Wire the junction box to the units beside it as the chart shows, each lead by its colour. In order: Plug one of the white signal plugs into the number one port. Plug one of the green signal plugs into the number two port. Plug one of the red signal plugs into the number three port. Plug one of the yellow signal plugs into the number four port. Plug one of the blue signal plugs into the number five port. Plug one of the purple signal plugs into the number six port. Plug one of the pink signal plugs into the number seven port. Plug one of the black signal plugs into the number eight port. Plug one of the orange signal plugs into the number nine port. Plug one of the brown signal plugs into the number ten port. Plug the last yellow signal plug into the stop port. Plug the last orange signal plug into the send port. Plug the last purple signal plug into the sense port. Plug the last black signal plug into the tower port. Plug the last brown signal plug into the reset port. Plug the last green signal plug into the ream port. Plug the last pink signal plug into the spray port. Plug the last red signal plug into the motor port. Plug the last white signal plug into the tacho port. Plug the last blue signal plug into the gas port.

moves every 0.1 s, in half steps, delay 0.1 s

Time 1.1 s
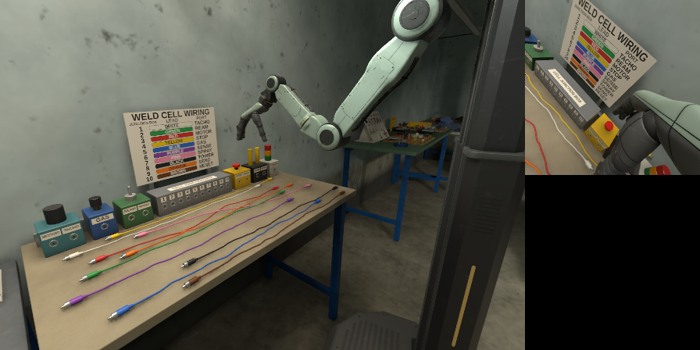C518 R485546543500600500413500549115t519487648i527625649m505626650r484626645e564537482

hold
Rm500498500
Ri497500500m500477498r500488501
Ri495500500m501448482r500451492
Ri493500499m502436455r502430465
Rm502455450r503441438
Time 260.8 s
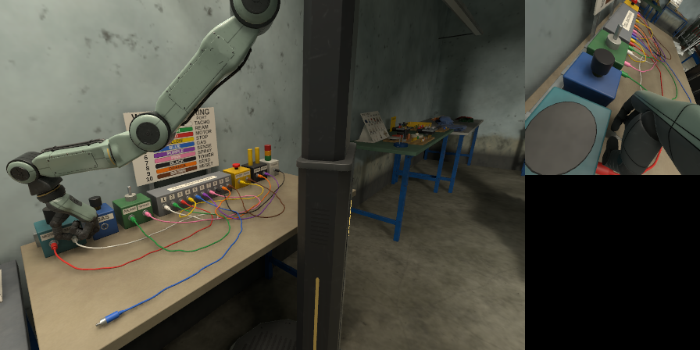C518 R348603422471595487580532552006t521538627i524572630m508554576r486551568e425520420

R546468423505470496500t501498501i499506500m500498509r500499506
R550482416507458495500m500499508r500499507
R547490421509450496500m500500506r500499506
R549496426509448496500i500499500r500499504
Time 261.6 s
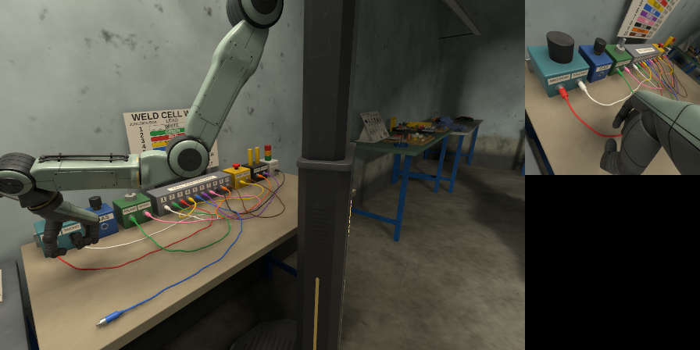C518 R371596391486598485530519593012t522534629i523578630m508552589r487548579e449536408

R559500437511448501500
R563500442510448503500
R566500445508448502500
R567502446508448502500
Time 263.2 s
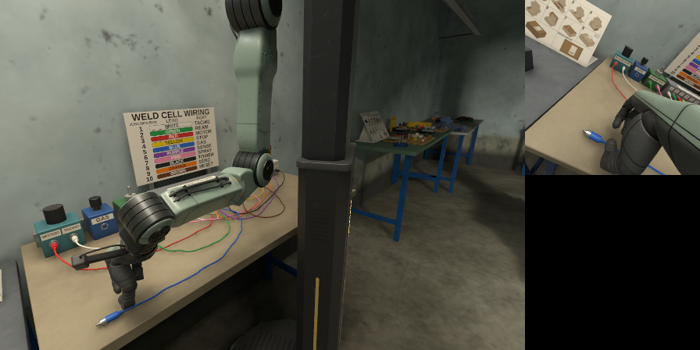C518 R419604361489599491435500576012t522534629i523578630m508552590r487548579e491549420

R480520479
R480532482501496498500
R486540488
R494540494
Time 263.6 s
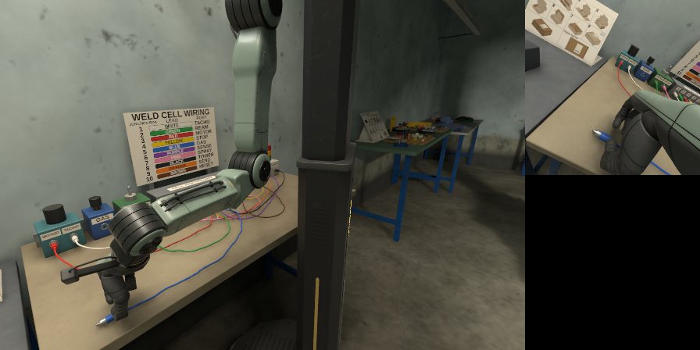C518 R415610358490599491433500574012t522534629i523578630m508552590r487548579e489548417

R499532497
R500518500
hold
Ri500500501
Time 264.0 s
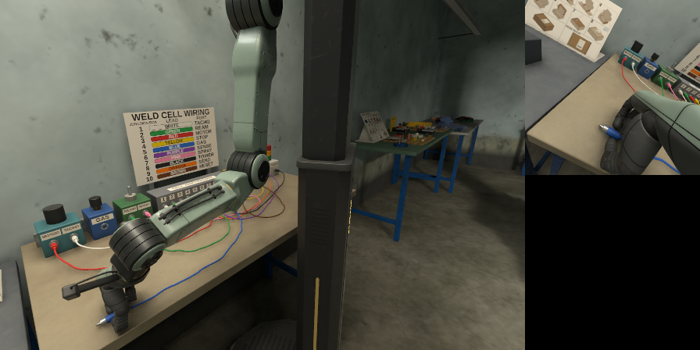C518 R415615357490599491433500574011t522534628i523578630m508552590r487548579e488548416

hold
Rt500501501i500499501
Rt500505501i500496501
Ri500495500
Ri500495500
R502504501i500495500
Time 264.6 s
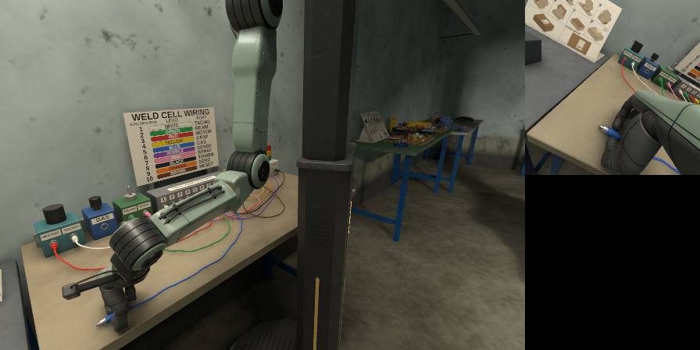C518 R415615357490599490433500574006t522538629i524575631m508552590r487548579e488548416

Rt500501500i500495500
Rt500501500i500495500
Rt500500499i500498499
Rt501507496i501493496m500500497r500501497
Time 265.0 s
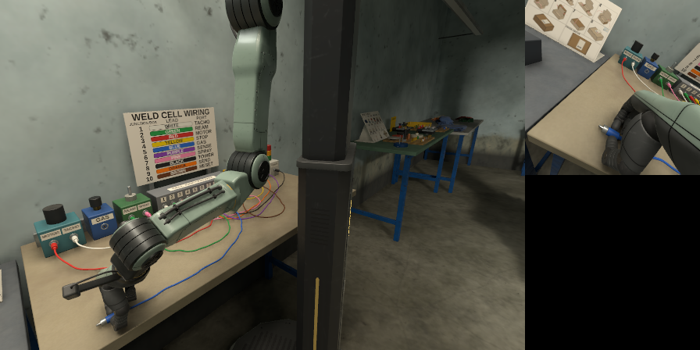C518 R415615357490599490433500574003t522539629i524570631m508552590r487548579e488548416

Rt502513493i503488492m500499496r500500496
Rt502514493i503487492
Rt502515494i503486493m500500496r500500497
Rm500500496r500500497
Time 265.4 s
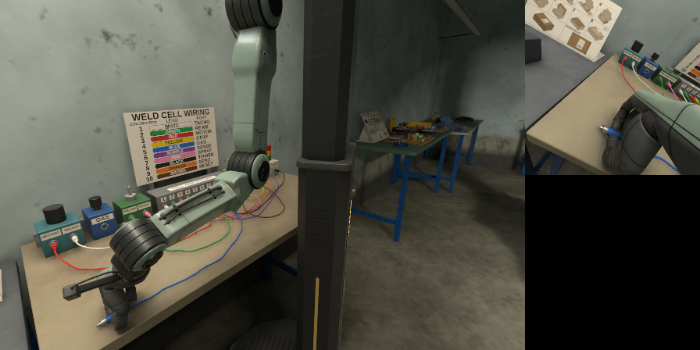C518 R415615357490599491433500574000t522541626i526568629m508551586r487548576e488548416

Rm500500496r500500497
Ri496487493m500500496r500501497
Rm500500496r500501497
hold
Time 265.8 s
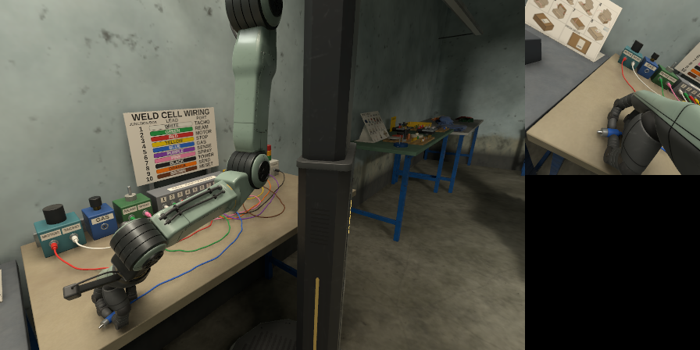C518 R415615357490599491433500574000t521542627i531567630m508551581r487549572e488548416

Rt505513494i498486492m500501497r500501497
hold
R496488500
R486466497m500502499r500501499
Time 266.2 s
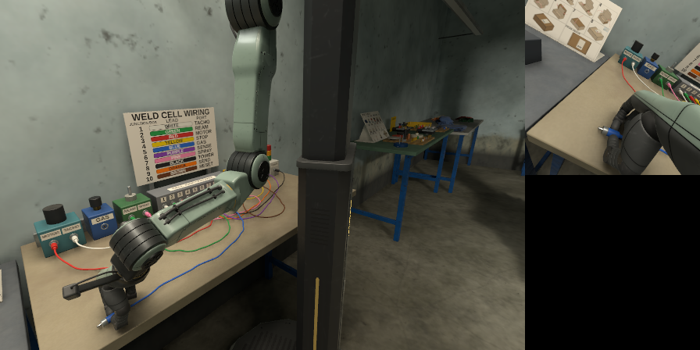C518 R415615357490599491433500574000t522542627i524568630m508552577r487550569e488548416

R463446497498508499500
R435440505498524496500
R426450513496538495500
R434468522497548494500
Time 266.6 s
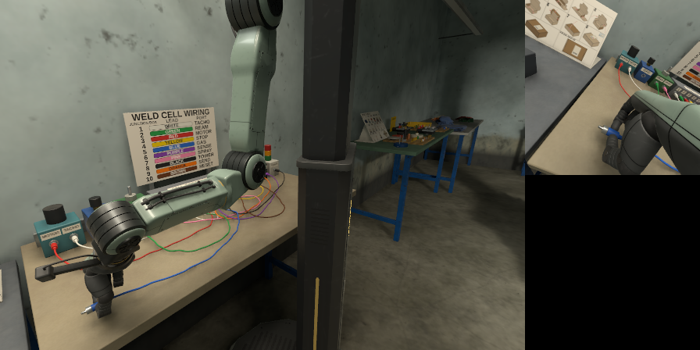C518 R407605357490599490439502579001t523542627i525568630m508554576r486551568e484547411

R442480529495552493500
R444484533494554494500
R445488536493554496500
R443492536493552496500
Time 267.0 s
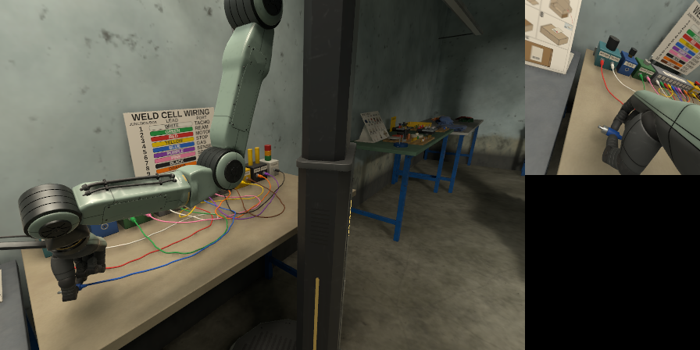C518 R393600363491599489474509596001t523542627i525568630m508554576r486551568e470542402

R440494542493552496500
R438496548492554498500
R440498558491554500500
R439498567491552500500
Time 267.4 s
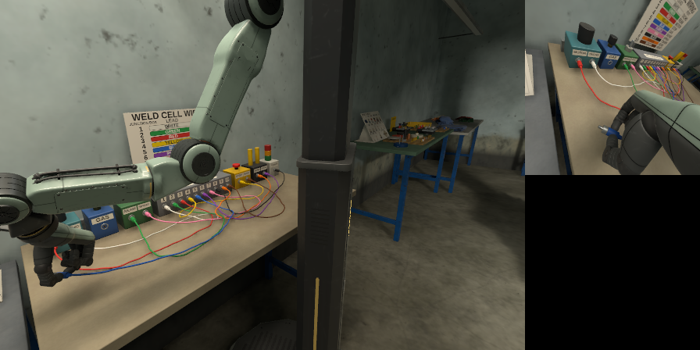C518 R379598372489598487516515598001t523542627i525568630m508554576r486551568e455536399

R445500577491550500500
R453504586490550501500
R464508595492550502500
R477506602494548503500
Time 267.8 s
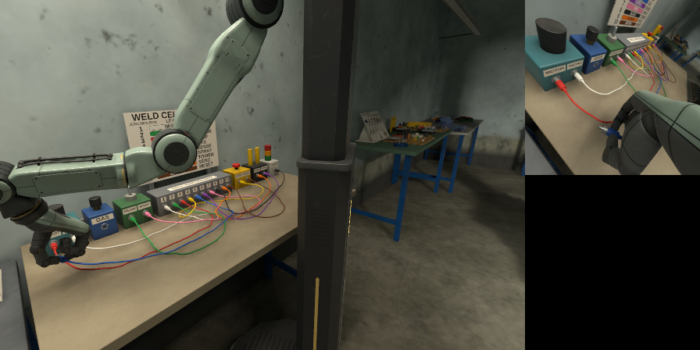C518 R367599388483597485552522582001t523542627i525568630m508554576r486551568e442530404

R492508606494546503500
R508514611494544503500
R520518610495534504500
R528520608498522503500
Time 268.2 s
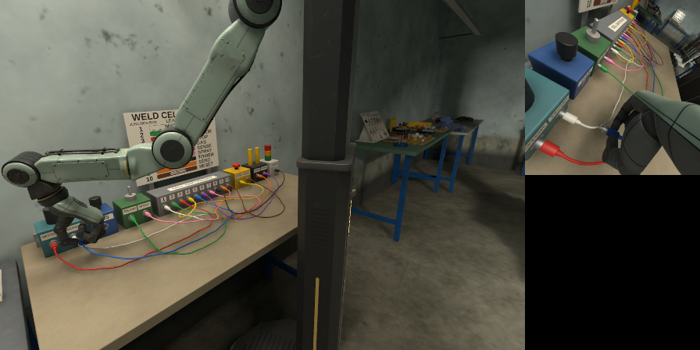C518 R364601412476596487577527557001t523542627i525568630m508554576r486551568e440532416

R524520592501512503500
R511522566502504501500
R503518536
R499506513
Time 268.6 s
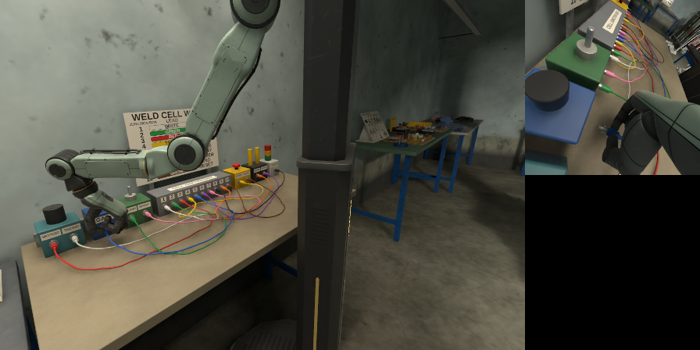C518 R368606432473595488583530548001t523542627i525568630m508554576r486551568e446536425

hold
hold
R500500500500498500500
R493500508503486502500
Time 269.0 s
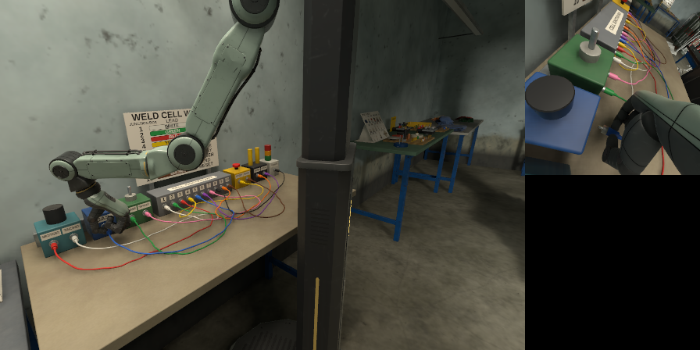C518 R368607434473596489583529548001t523542627i525568630m508554576r486551568e446536426

R486498513506474506500
R486498513504480505500
R488500514
R489500512
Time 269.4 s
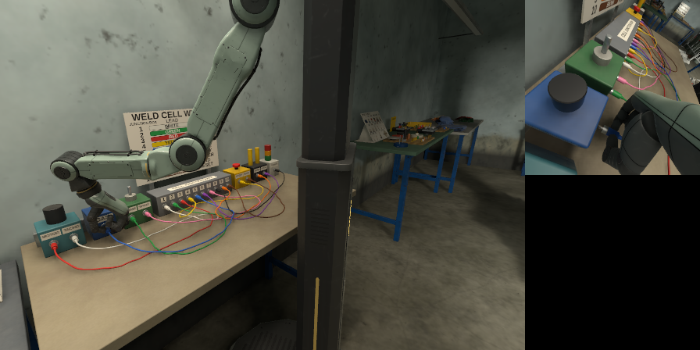C518 R366606436472595487575530559001t523542627i525568630m508554576r486551568e447536426

R490500510t503513495i503485491
R490498510
R489496512
R486496513
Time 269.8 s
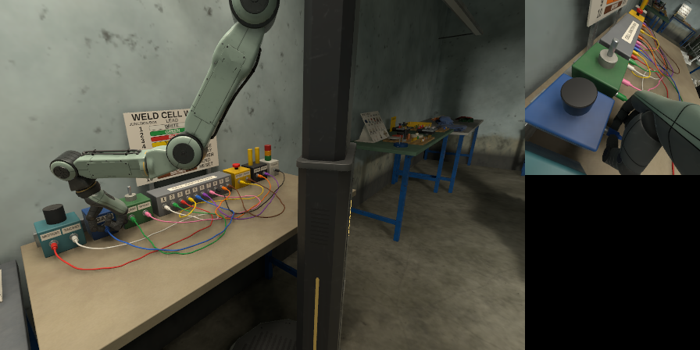C518 R364607438472595487575529560001t522541627i525568630m508554576r486551568e445535427

R485498514
R482500515
R480498514
hold
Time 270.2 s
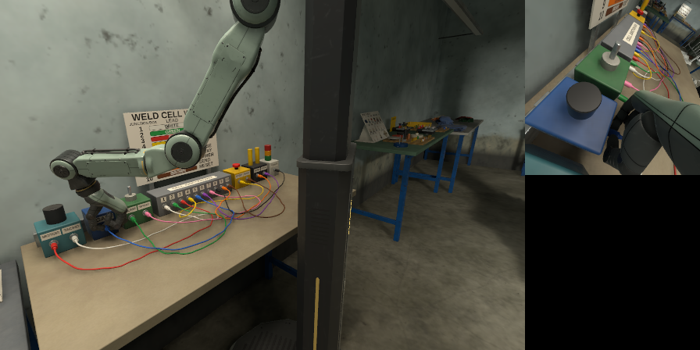C518 R363606440472595488575529560001t521542627i525568630m508554576r486551568e443534427

Rt504514493
hold
hold
R494496503
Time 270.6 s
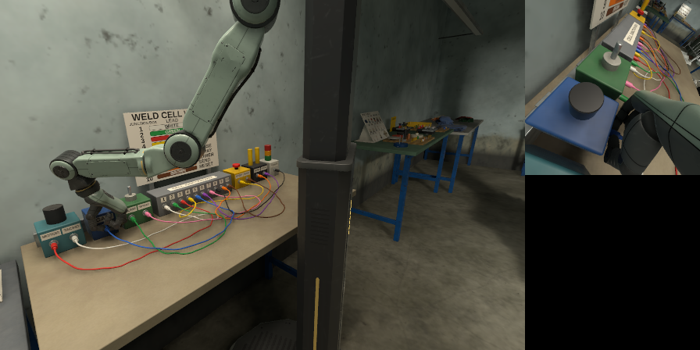C518 R362607440472595488575529560000t520542627i525569630m508554576r486551568e443534427

R499496497
R503498495
R504498493
hold
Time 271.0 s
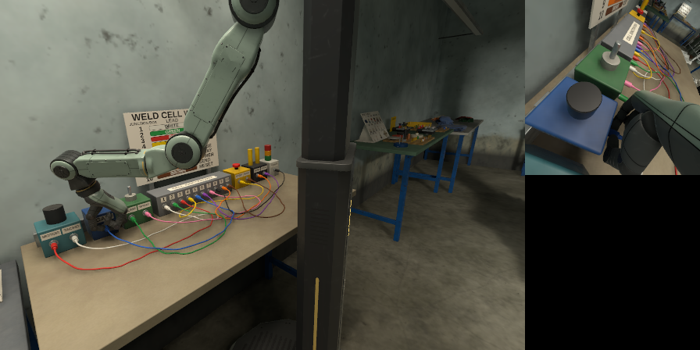C518 R363607439472595488575530559000t522542627i525568630m508554576r486551568e444535427

hold
hold
R503500499t501507497i501492496
R500500500t499500500i500499500
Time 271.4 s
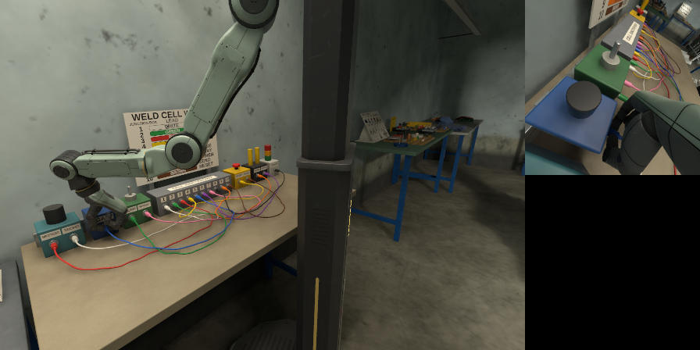C518 R363606439472595488575530559001t522542627i525568630m508554576r486551568e444535427

Rt500499500i500501500
R500500500
R500500500t500499499i500500499
R500496500i500501499
R507478499504500505500t500495500i499505499m500500501r500500501
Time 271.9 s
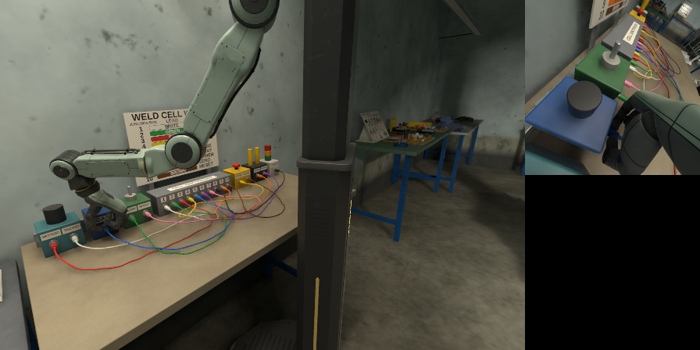C518 R363606439472595488575530560004t522540628i525570631m508554576r486551568e444535427

R516458500509498508500t501492501i499511499m500499506r500498506
R524446495515484511500t500493502i498510500m500500507r500499506
R527442490515470513500t500497501i499505500m500500507r500499507
R530444480512460511500m500500506r500499506
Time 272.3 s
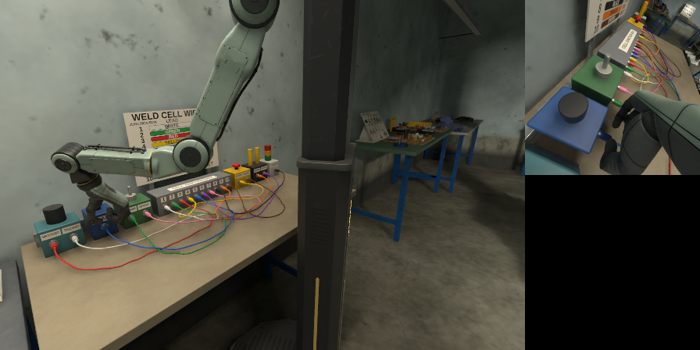C518 R365598439467594492570530565015t522533628i524580630m508554581r487550572e451539426

R530448476508452509500m500499505r500499505
R531454469506450506500m500499504r500499503
R531458465504448505500
R531462462501448505500m500500502
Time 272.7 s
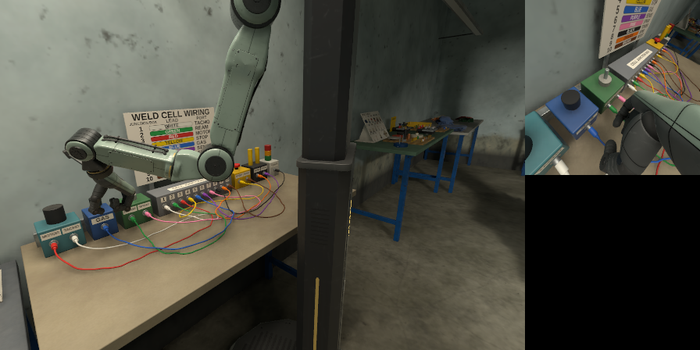C518 R372587433464592486541529586016t522532628i523581630m508553588r487549579e466545424

R530462460500452504500
R528466463501464503500
R522474469500478500500
R514486480499490497500
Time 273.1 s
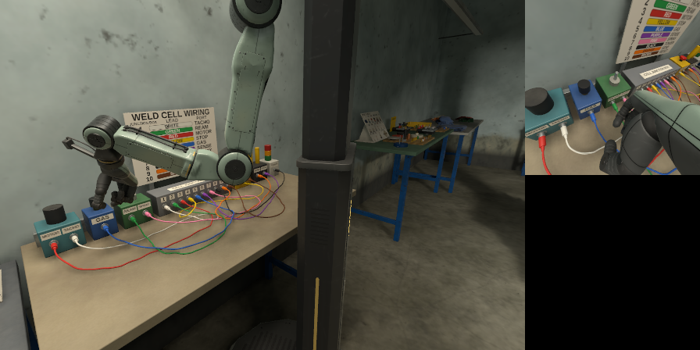C518 R379578425468591475509529595015t522532628i523581630m508553590r487548579e478547425

hold
hold
hold
hold
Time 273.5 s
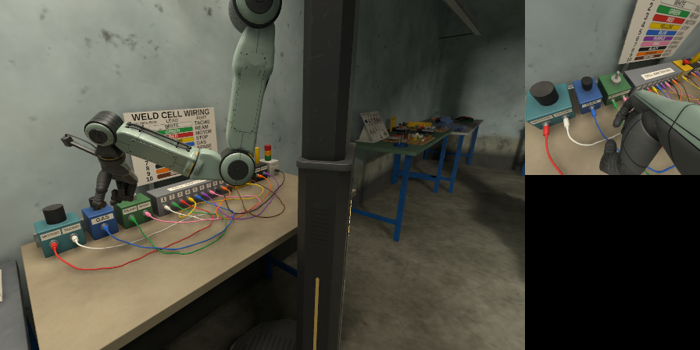C518 R381576422470592474505529596016t522532628i523581630m508553590r487548579e479548425

hold
hold
hold
hold
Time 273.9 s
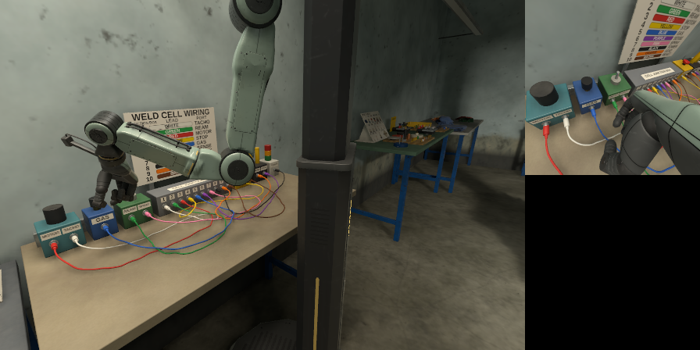C518 R381576422470592474505529596016t522532628i523581630m508553590r487548579e479548425

hold
hold
hold
hold
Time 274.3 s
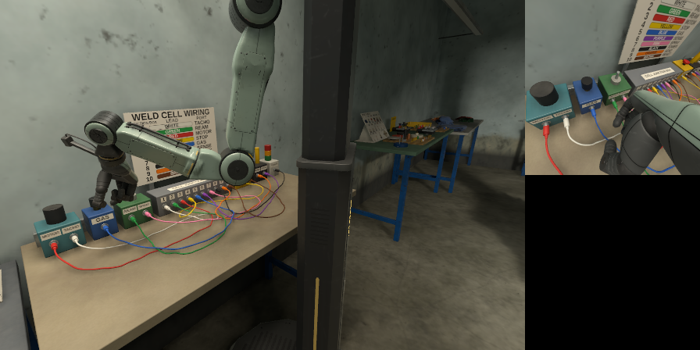C518 R381576422470592474505529596016t522532628i523581630m508553590r487548579e479548425

done
